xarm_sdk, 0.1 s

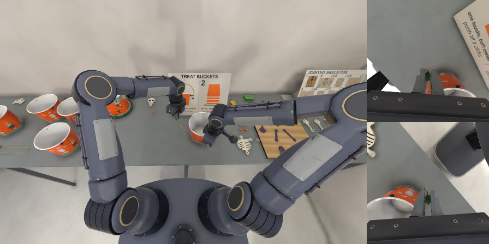R 343 -135 177, 0 0 -100, -80 60 0, 10. L 511 36 175, 0 0 -100, 78 -62 -1, 10. Base. Head 0 54. Camera 46 -1 777, 58 0 -81, 0 -100 0
right.set_servo_cartesian([342.6, -135.0, 176.8, -179.9, -0.1, -126.7])
right.set_gripper_position(79)
left.set_servo_cartesian([511.3, 35.6, 174.7, -179.7, -0.1, 51.4])
left.set_gripper_position(79)
base.move(0.0, 0.0, 0.0)
head.move(-0.1, 54.4)

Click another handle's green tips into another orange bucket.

right.set_servo_cartesian([341.6, -145.4, 168.2, -179.9, -0.1, -134.2])
right.set_gripper_position(0)
left.set_servo_cartesian([527.2, 19.2, 166.0, -180.0, -0.4, 47.9])
left.set_gripper_position(0)
head.move(0.0, 54.4)
